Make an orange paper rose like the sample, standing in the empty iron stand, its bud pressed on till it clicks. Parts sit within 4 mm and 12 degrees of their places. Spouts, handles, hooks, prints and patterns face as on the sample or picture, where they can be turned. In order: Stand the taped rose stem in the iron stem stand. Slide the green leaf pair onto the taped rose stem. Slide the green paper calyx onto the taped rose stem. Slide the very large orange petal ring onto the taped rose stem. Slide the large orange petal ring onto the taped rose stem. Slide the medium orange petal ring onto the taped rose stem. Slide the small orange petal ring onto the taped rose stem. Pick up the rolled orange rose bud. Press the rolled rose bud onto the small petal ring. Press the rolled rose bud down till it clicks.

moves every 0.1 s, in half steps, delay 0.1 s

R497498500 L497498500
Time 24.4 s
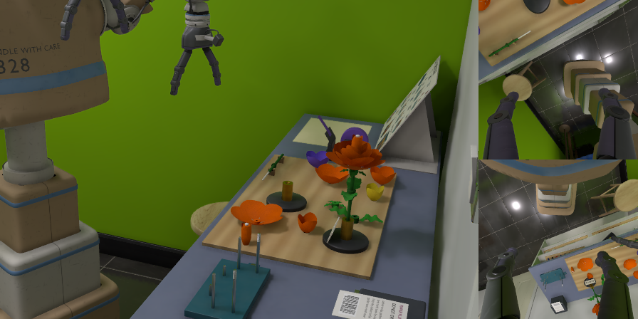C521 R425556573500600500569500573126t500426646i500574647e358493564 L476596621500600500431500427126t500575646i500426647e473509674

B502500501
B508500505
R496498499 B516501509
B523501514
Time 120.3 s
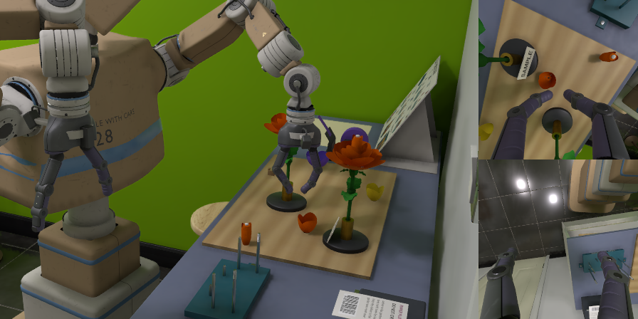C521 R439604462500600500550500586126t500426646i500574647e385534468 L536635553502600493400501492017t500517646i500484646e507546607

L506532503499520499500
L503522503500512500500
L501512501500508500500
L500504503
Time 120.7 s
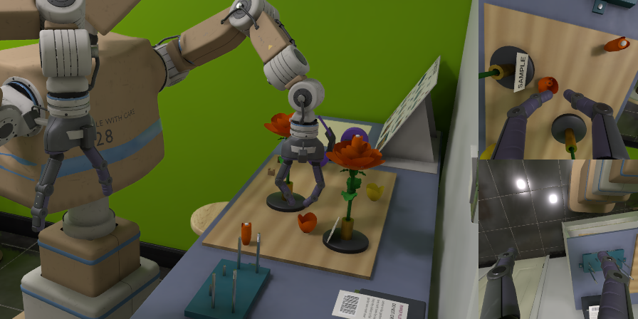C521 R439604462500600500550500586126t500426646i500574647e385534468 L538642553500600492400501509017t500517646i500484646e509550606

L499502504
hold
hold
hold
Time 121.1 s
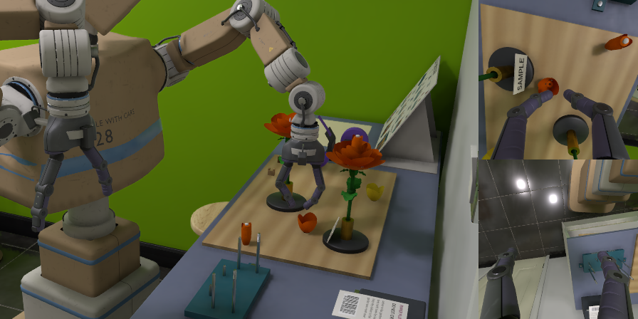C521 R439604462500600500550500586126t500426646i500574647e385534468 L538643553500600492401501510017t500517646i500484646e509551606

L499508501499502499500
L499520501
L497528503
L500526503
L499520504
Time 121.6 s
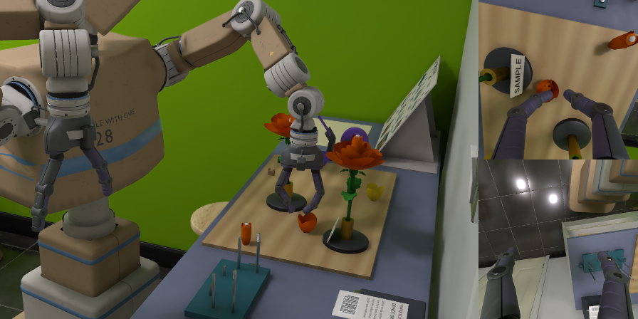C521 R439604462500600500550500586126t500426646i500574647e385534468 L538646553500600492401501511017t500517646i500484647e510552606

L500512503
L499504501
L499502501
hold
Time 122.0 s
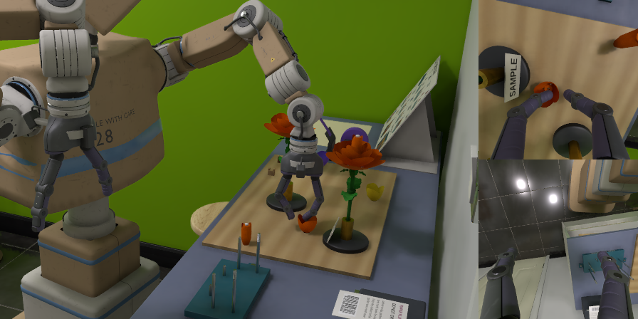C521 R439604462500600500550500586126t500426646i500574647e385534468 L538650553500600492401501511017t500517646i500484646e511554605

L499498504
L499498504
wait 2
Lt500496500i500505500
hold
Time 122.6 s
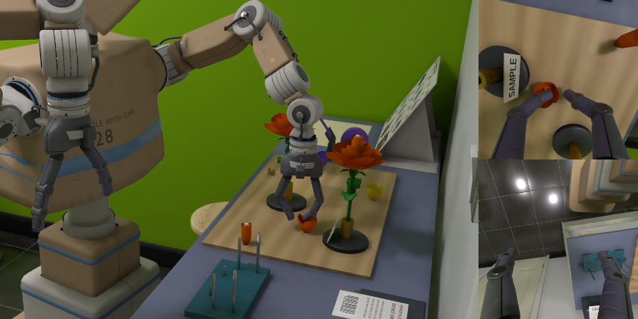C521 R439604462500600500550500586126t500426646i500574647e385534468 L538650553500600492401501511016t500517646i500484646e511554605

Lt500496500i500505500
Lt500496500i500505500
Lt500496500i500505500
Lt500496500i500505500
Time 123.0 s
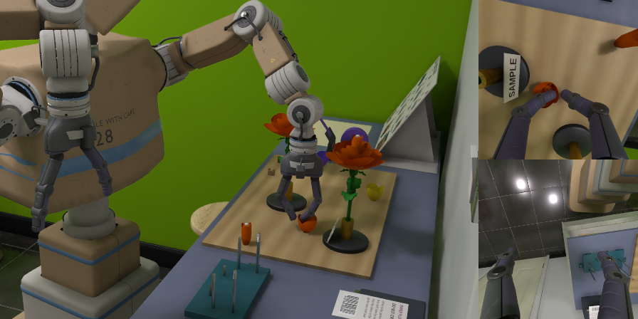C521 R439604462500600500550500586126t500426646i500574647e385534468 L538650553500600492401501511005t500511646i500490647e511555605

Lt500496500i500505500
Lt500496500i500504500
Lt500498499i500504498
Lt500495497i500509495
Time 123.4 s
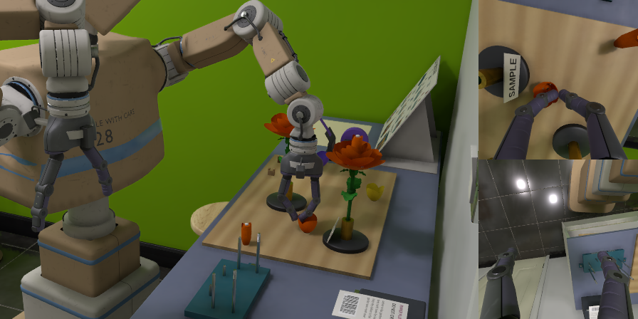C521 R439604462500600500550500586126t500426646i500574647e385534468 L538650553500600492401501511000t500508647i500493648e511554605

Lt500493496i500512494
Li500511495
Lt500493497
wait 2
L497484503
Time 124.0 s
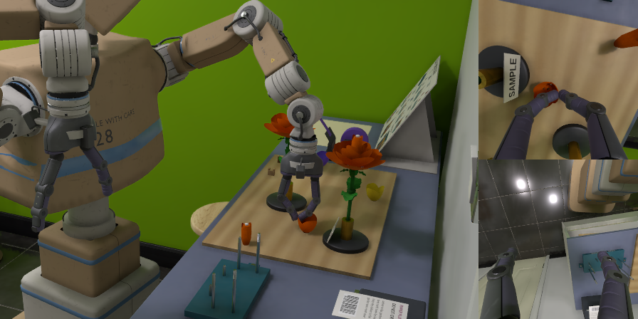C521 R439604462500600500550500586126t500426646i500574647e385534468 L538650553500600492401501511000t500508645i500494646e511554605

L496470504500498500500
L489450506500490500500
L483438509499480501500
L478428509499470501500
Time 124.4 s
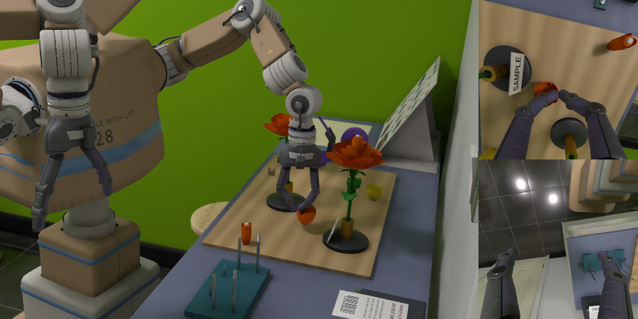C521 R439604462500600500550500586126t500426646i500574647e385534468 L537643553501600492400501506000t500508645i500494646e510551607

L476428511500466500500
L475428510500464500500
L474430511500462500500
L476430511501462501500
